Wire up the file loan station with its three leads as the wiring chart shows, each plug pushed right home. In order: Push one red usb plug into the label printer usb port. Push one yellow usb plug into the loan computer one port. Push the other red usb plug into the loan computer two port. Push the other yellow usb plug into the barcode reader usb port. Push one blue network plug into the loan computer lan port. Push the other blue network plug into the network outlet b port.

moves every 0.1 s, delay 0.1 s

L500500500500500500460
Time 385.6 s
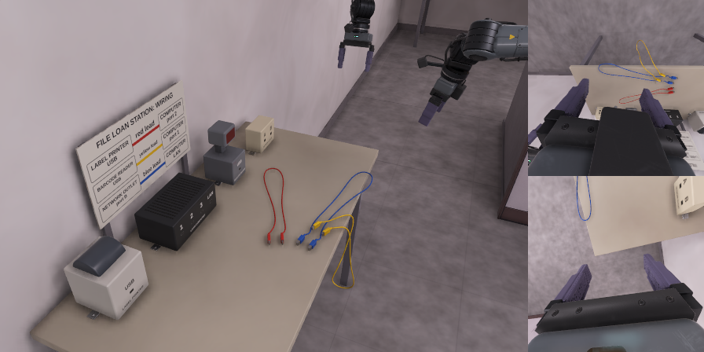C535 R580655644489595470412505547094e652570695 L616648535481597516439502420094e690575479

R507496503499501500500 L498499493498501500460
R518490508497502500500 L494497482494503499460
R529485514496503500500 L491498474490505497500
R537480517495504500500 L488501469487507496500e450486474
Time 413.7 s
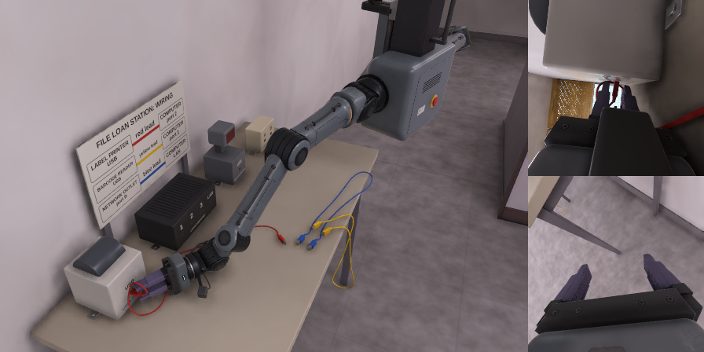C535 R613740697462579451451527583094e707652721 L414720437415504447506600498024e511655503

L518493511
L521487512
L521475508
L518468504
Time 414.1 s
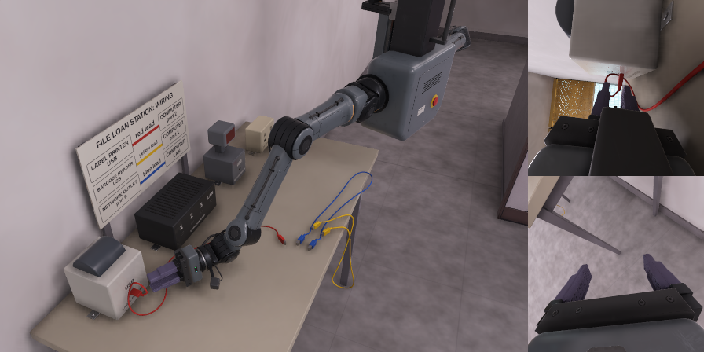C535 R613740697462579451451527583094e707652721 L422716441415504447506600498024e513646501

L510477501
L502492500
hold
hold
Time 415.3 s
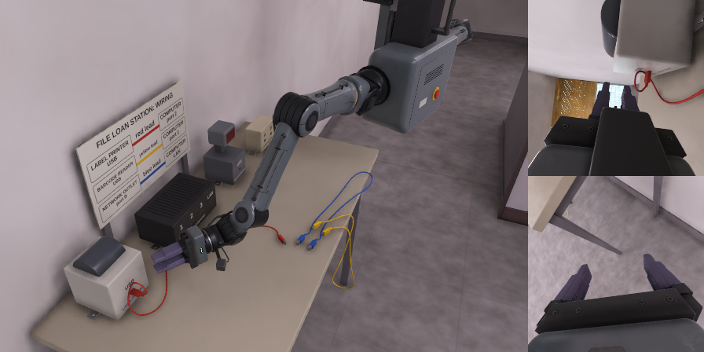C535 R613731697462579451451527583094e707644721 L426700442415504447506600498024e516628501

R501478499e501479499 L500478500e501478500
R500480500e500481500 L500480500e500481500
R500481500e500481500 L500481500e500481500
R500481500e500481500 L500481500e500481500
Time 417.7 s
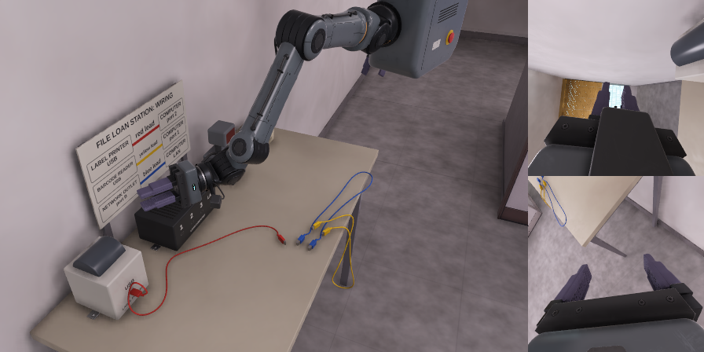C535 R613681697462579451451527583094e707594721 L426650442415504447506600498024e516578501

R500490500e498488501 L500490500e498489500
R500496500e500494501
Re500499500
hold
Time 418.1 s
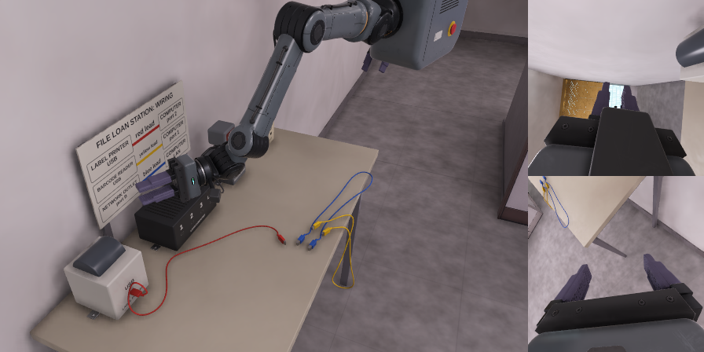C535 R613678697462579451451527583094e707589721 L426646442415504447506600498024e516573501

hold
hold
L508503505504498500500
L517507511509496500500
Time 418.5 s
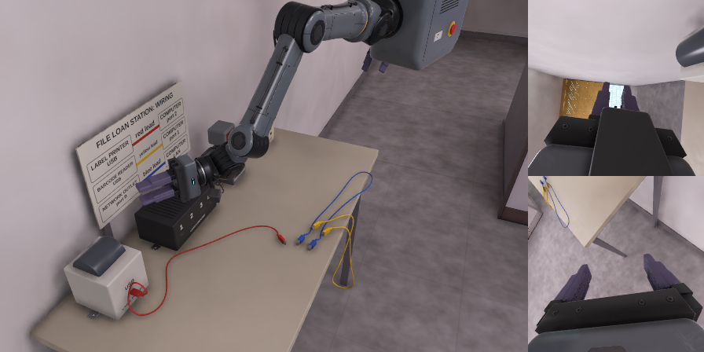C535 R613677697462579451451527583094e707589721 L426646442416504447506600498024e516573501

L525512516513495501500
L530516518515494501500
L533518520516493501500
L533519521516493502500
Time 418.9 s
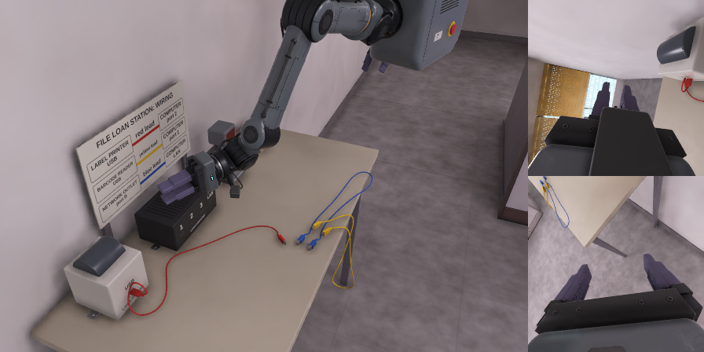C535 R613677697462579451451527583094e707589721 L438652449420515441504598519024e520567500

L533520522516492502500
L534522523516492502500
L534522523515492502500
L535522523515492503500
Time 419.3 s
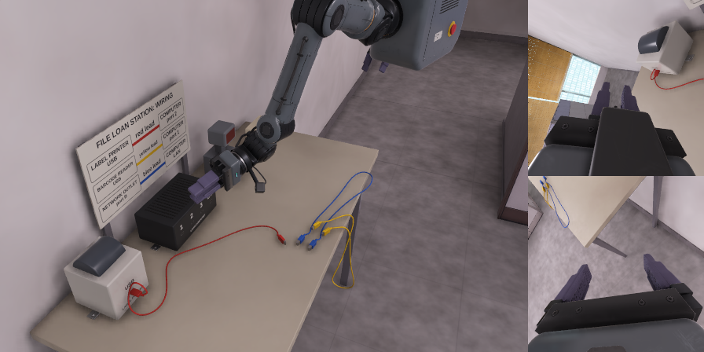C535 R613677697462579451451527583094e707589721 L454662459427528438498590543024e525563497

L535523523516492503500
L535523523516492503500
L536523523515491503500
L536523523515491503500
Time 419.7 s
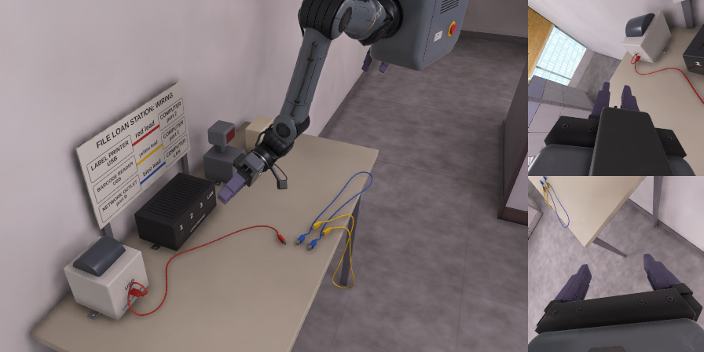C535 R613677697462579451451527583094e707589721 L470672469433540437487577562024e529563495

L536523524515491503500
L537523523515491502500
L537523523514491502500
L537523523514491503500
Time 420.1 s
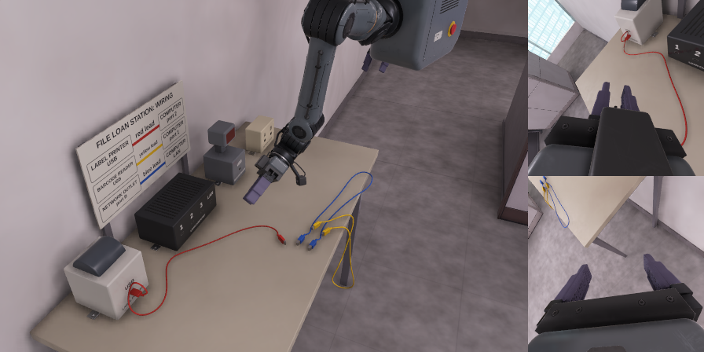C535 R613677697462579451451527583094e707589721 L486682480441552439475560576024e530566493

L537524523515491503500
L537523522515491503500
L537523522515491502500
L537523523514490502500e477526511
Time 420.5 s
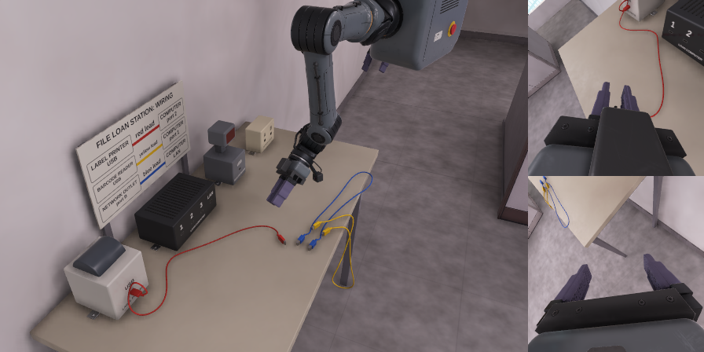C535 R613677697462579451451527583094e707589721 L503692490446563444461541583024e524573495

L537524523514490502500e475534514
L537525522514490502500e481541511
L537525521514490501500e488543510
L536525522514490501500e493545508
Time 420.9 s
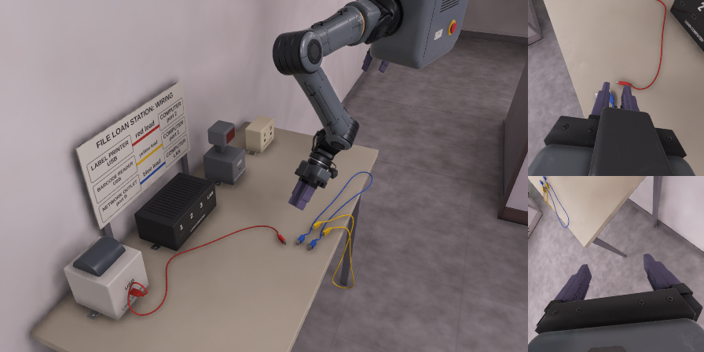C535 R613677697462579451451527583094e707589721 L520703500453573451447521582024e515588500

L536525522514490500500e499543508
L534525521514490500500e503536506
L525522518512492501500
L519515511508494500500
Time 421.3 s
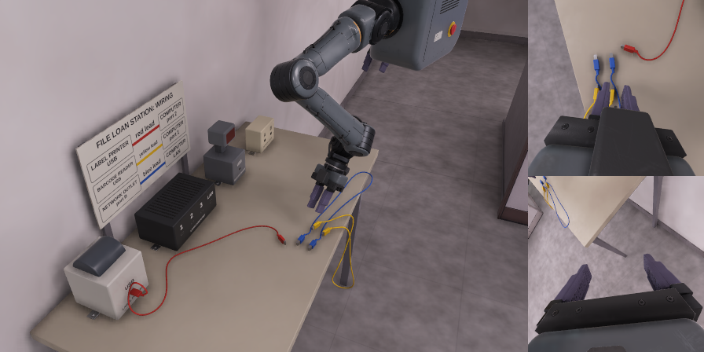C535 R613677697462579451451527583094e707589721 L535714509460583461435504576024e514606503

L510508506
hold
hold
hold
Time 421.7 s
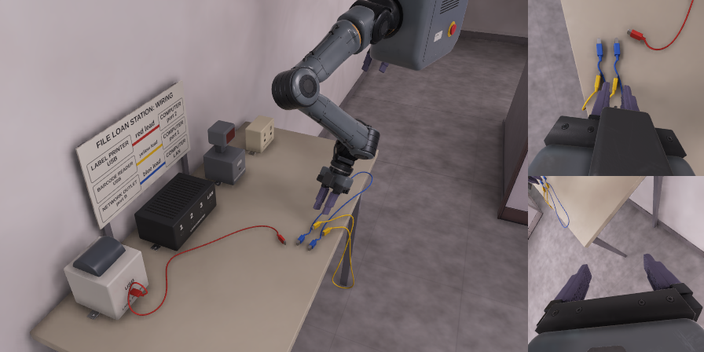C535 R613677697462579451451527583094e707589721 L539717511461585464432500573024e515612504

hold
hold
L499500501
hold
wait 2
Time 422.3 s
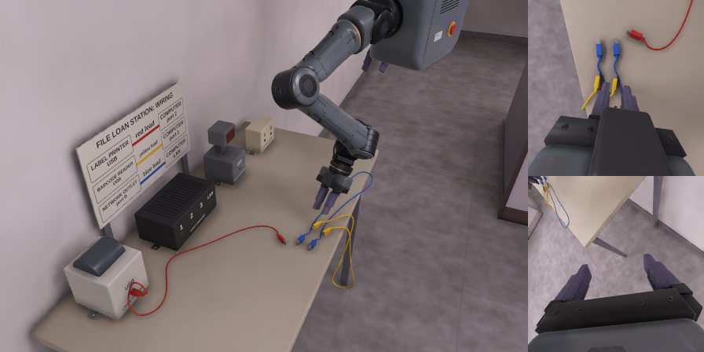C535 R613677697462579451451527583094e707589721 L538717511461585464432500573024e515612504

L497508497
L494516495
L494520495
L497521497
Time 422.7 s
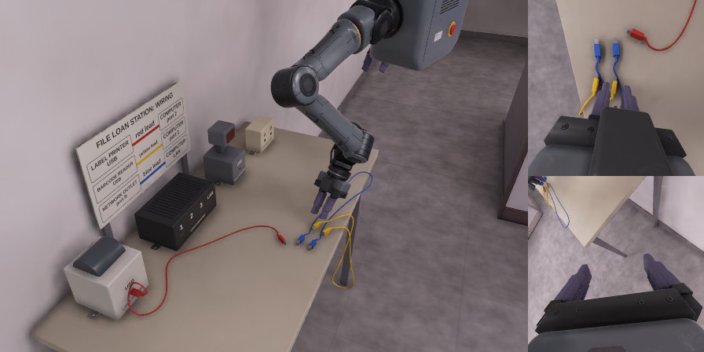C535 R613677697462579451451527583094e707589721 L537722510461585464432500573024e514611504

L500516499
L501510500
hold
L500501500
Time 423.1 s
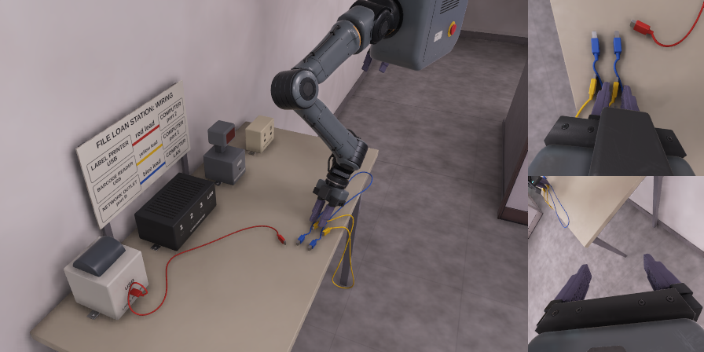C535 R613677697462579451451527583094e707589721 L536729509461585464432500573024e514613505

hold
L500500500500500500476
hold
hold
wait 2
